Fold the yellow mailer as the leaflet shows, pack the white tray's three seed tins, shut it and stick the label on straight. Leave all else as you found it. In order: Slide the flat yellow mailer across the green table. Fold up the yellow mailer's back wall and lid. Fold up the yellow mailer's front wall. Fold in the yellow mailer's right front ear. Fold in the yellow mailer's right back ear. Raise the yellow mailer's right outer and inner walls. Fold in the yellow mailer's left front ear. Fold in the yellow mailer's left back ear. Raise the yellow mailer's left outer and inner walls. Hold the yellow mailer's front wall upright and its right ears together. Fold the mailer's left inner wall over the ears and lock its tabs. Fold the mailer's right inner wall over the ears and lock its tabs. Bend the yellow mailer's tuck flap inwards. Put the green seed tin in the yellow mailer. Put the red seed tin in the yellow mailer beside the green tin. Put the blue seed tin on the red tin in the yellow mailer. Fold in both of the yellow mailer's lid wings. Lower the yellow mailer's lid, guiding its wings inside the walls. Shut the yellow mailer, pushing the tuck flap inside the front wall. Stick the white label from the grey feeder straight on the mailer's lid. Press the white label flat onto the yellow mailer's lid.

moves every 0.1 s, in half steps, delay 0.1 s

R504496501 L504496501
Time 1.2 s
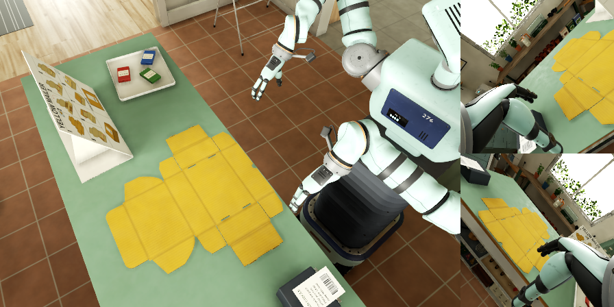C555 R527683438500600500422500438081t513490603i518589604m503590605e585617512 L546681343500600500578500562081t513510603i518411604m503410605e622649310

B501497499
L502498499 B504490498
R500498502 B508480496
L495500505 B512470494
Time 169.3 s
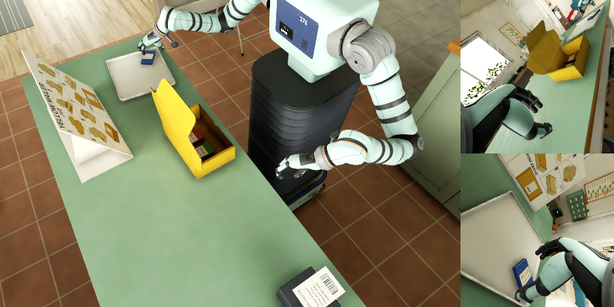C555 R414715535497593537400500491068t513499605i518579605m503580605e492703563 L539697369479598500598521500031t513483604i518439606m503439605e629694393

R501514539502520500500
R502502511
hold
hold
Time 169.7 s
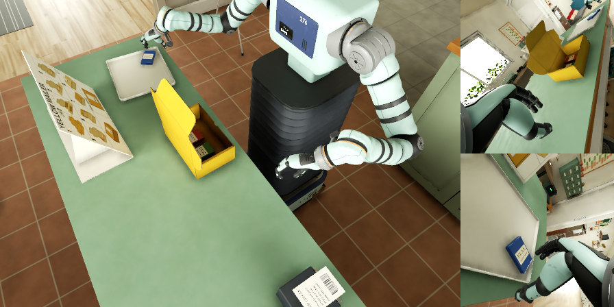C555 R414718543502593538400500505068t513499605i518579605m503580605e493704563 L539697369479598500598521500031t513483604i518439606m503439605e629694393

R502496500
R500498502
R483512502
R464524504
R464528506
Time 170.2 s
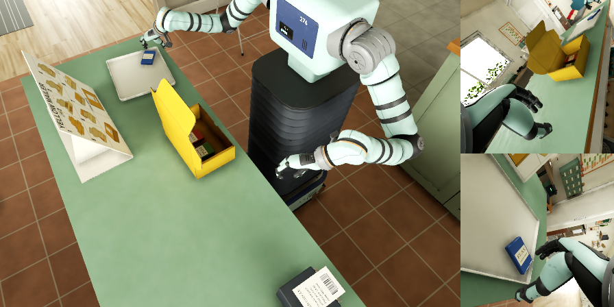C555 R411720543502592538400500505068t513499605i518579605m503580605e491702563 L539697369479598500598521500031t513483604i518439606m503439605e629694393

R470530505
R474530504
R479530503
R487530501
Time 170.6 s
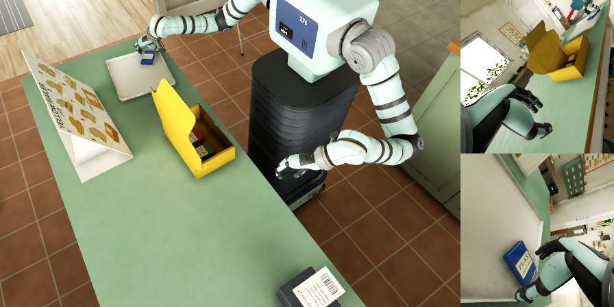C555 R404728544503592538400501505068t513499605i518579605m503580605e488701563 L539697369479598500598521500031t513483604i518439606m503439605e629694393

R496528501
R501518502
hold
hold
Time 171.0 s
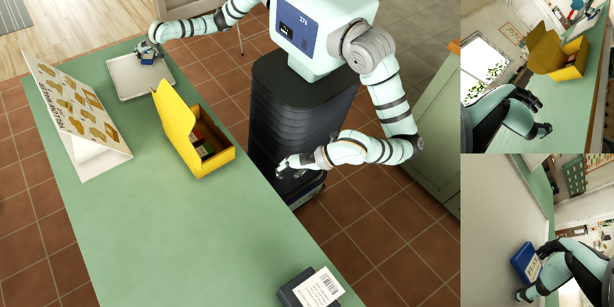C555 R402733544502592538400500505069t513499605i518580605m503580605e488701563 L539697369479598500598521500031t513483604i518439606m503439605e629694393

Rt500502500i500496500m500497500
Rt500508500i500490500m500492500
Rt500511500i500487500m500488500
Rt500511500i500486501m500488500
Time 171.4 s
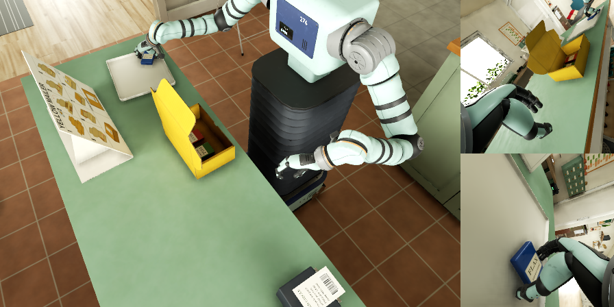C555 R402733544502592538400500505056t513505605i517574605m503573605e488701563 L539697369479598500598521500031t513483604i518439606m503439605e629694393

Rt500510500i500487501m500488500
Rt500499500i500499500m501500500
Rt500506499i501497499m500500499
Rt500514499i500494499m500498499
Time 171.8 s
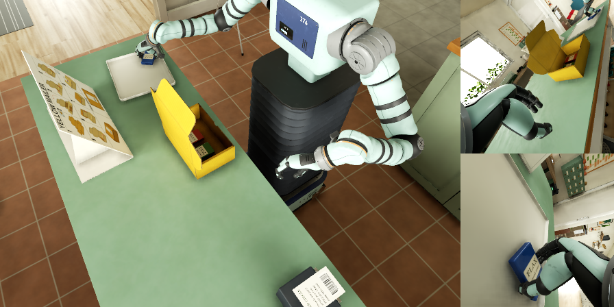C555 R402733544502592538400500505050t513507605i517569605m503569606e488701564 L539697369479598500598521500031t513483604i518439606m503439605e629694393

R502494500t501518498i500491499m500495499
R502466500t501515498
R500432502t501517498i500488499m500492499e487490501
R502418500e482488500
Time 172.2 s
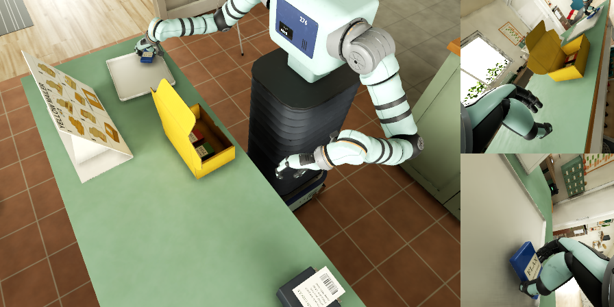C555 R402726544502593538400500505047t513510604i517569605m503570605e487700564 L539697369479598500598521500031t513483604i518439606m503439605e629694393

R502422500t500516498
R502452500
R502482500500500500500
hold
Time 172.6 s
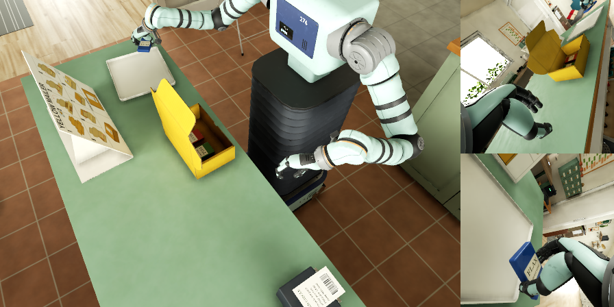C555 R402716544502593538400500505047t513509605i517569605m503569605e484699562 L539697369479598500598521500031t513483604i518439606m503439605e629694393

hold
R518484453500476500500
R534470403500450500500
R540466386500440500500
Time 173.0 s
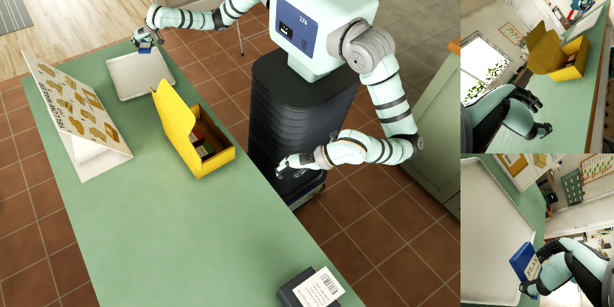C555 R406713533495592538401500487047t513509605i517569605m503569605e485700562 L539697369479598500598521500031t513483604i518439606m503439605e629694393

R542466387500440500500e489496493
R545470389499440498500
R549476392499440498500
R552480393498440500500
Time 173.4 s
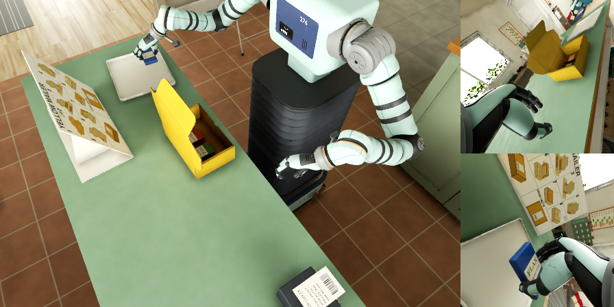C555 R415707508479592532417500444047t513509605i517569605m503569605e482699559 L539697369479598500598521500031t513483604i518439606m503439605e629694393

R558484397498440500500
R566488399499440498500
R569494399499440498500
R569496401499440498500
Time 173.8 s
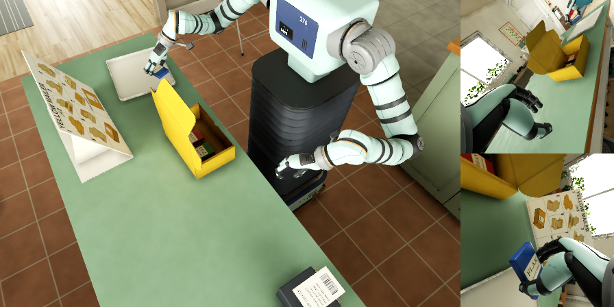C555 R428705485467592520450501413047t513509605i517569605m503569605e479699555 L539697369479598500598521500031t513483604i518439606m503439605e629694393

R569496401499440498500
R569494401498440500500e485502453
R569494401498438500500e483502444
R567492399499438498500e478496439
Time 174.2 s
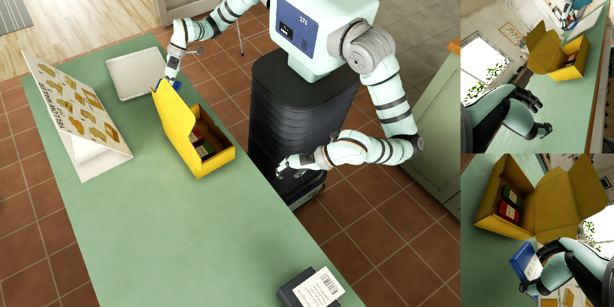C555 R443704463462592504493501400047t513509605i517569605m503569605e475699545 L539697369479598500598521500031t513483604i518439606m503439605e629694393

R565492400499438498500e477490433
R560494403499440498500e483490432
R554502410499446498500e490492432
R545518424498454500500e499500442
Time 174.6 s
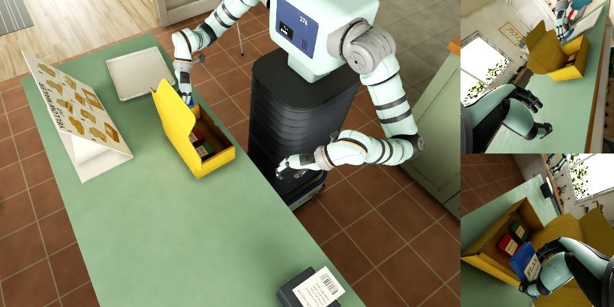C555 R456704441465593488537502407047t513509605i517569605m503569605e471696530 L539697369479598500598521500031t513483604i518439606m503439605e629694393

R533532438498462500500e509506453
R519546455498474500500
R511560472498484500500
R503568488498492500500
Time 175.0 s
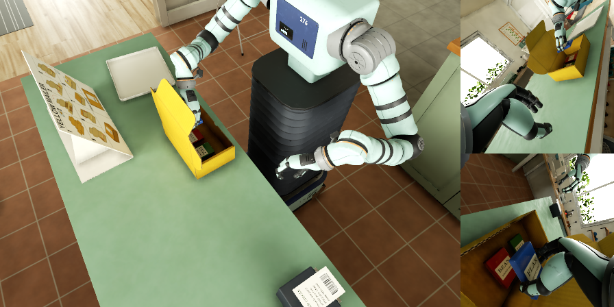C555 R461715429468593480555501417047t513509605i517569605m503569605e474699522 L539697368479598500598521500031t513483604i518439606m503439605e629694393

R499568498
R500558500
R501546502t500513499i500492499m500495499e524518502
R501526504t500504500i500497500m500498500
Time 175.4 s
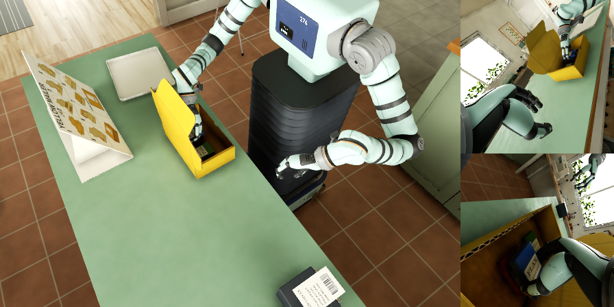C555 R460729429469593480556501417047t513509605i517569605m503569605e480703523 L539697369479598500598521500031t513483604i518439606m503439605e629694393

Rt500499500i500501500m500501500
R500498502t500499500i500502500m500502500
Rt500499500i500502500m500502500
Rt500498500i500502500m500503500
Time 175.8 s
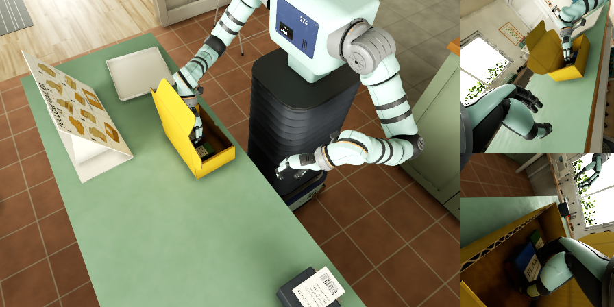C555 R460730429469593479556501417051t513507605i517571605m503571605e480703523 L539697368479598500598521500031t513483604i518439606m503439605e629694393

Rt500496500i500504500m500504500
Rt500497500
hold
hold
R501492502
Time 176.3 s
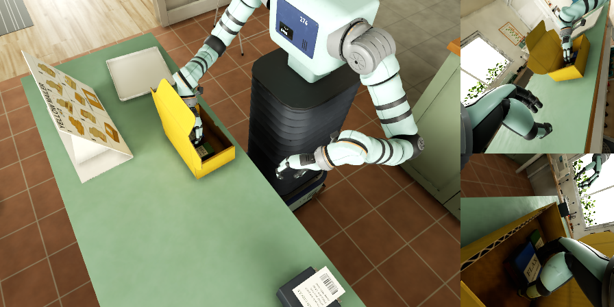C555 R460730429469593479556501417058t513504605i517574605m503574605e480703523 L539697368479598500598521500031t513483604i518439606m503439605e629694393

R501466502
R500440502
R500428502
R501428502
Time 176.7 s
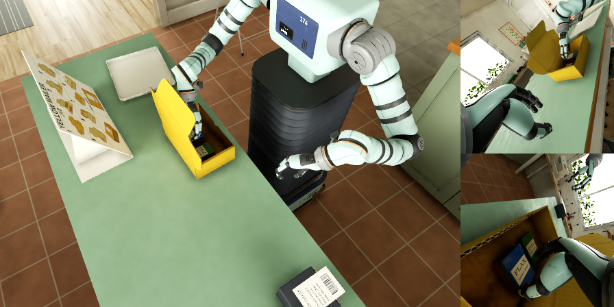C555 R460719429468593479556501417058t513504605i517574605m503574605e476700522 L539697368479598500598521500031t513483604i518439606m503439605e629694393

R501428502
R500432502e475476486
R500458502
R501484502
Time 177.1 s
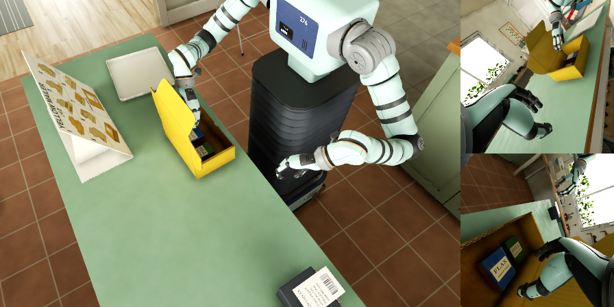C555 R460706429469593479556501417058t513504605i517574605m503574605e471695520 L539697368479598500598521500031t513483604i518439606m503439605e629694393

hold
hold
R473482535487500485500t500502500i500497500m500497500 L471488499505516514500
R445466567475500467500t500508500i500491500m500492500 L441480498510532527500e439520481
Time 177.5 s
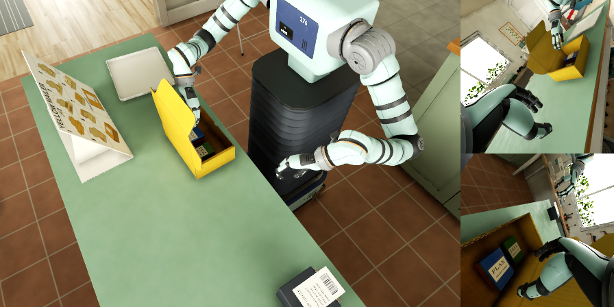C555 R458704431473593476556495417057t513504605i517574605m503574605e470695523 L537696368475597503597525496031t513483604i518439606m503439605e627694392

R434462579470500462500t500511500i500488500m500488500 L429476497513538532500e425522478
R431464580470500462500t500511500i500490500m500489500 L429476497513538532500e422516475
R433462581470500464500t500503500i500495500m500494500 L429476495513538532500e417510476
R436462579470500464500t500503500i500497500m500497500 L431478496513538532500
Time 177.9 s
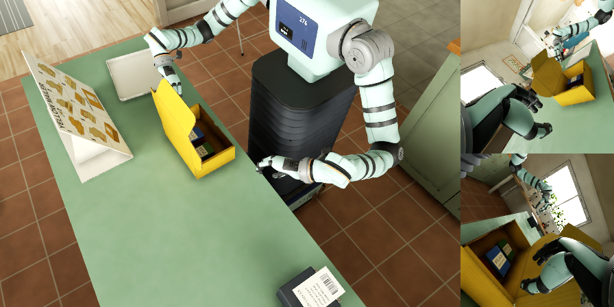C555 R444696448499589455550462422035t513515605i517562605m503562606e469695538 L520691368457587523583549472031t513483604i518439606m503439605e610698386

R438464578472500462500t500499500i500499500e496490532 L433478496513536532500
R439466574472500462500t500505499i500496499m501498499 L433480496513534530500
R443470565476504461500t500502500i501500500m501500500 L435484497515528524500
R451478552481508460500t500504500i500498500m500499500 L441488496519518517500
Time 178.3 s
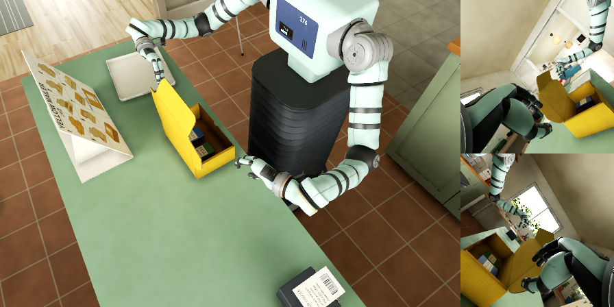C555 R432689463523575438534434433031t513517604i517560605m504560605e468692544 L504687367448572545561569460031t513483604i518439606m503439605e590696381

R460486538487514458500t500501500i500501500m500501500 L449494498525508506500
R470494522496518458500i500501500 L459500500528498496500
R482502506503522455500 L469506501532486487500
R490510491509526453500 L475512500536478478500
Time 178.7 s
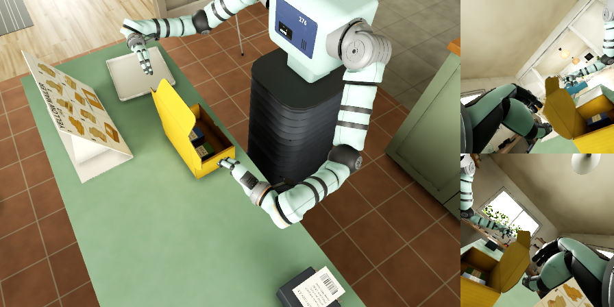C555 R425688467537562431501425433030t513518604i518561605m504561605e468692546 L494687367448562560562575476031t513483604i518439606m503439605e581695381

R494516484512528451500 L479516501540474472500
R496518481514528452500 L479518503540472469500
R496518481516530450500 L479520503541470467500
R494518480516530452500 L481518502540470469500
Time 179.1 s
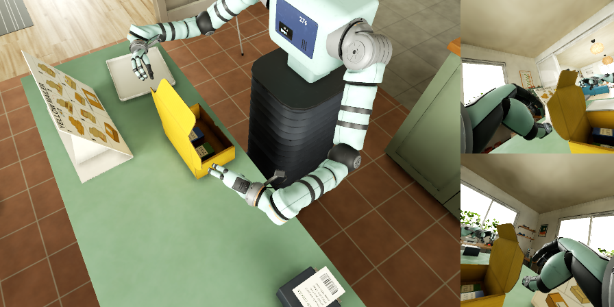C555 R423692463544554429460441430031t513518604i518561605m504561605e472694549 L489692368449554567579560512031t513483604i518439606m503439605e584698384

R494518480514528452500 L483518502540472469500e511512513
R497518479514528452500 L481518504540472469500
R497518479516530452500 L481518504539470468500
R496518481516530450500 L481518504539470468500
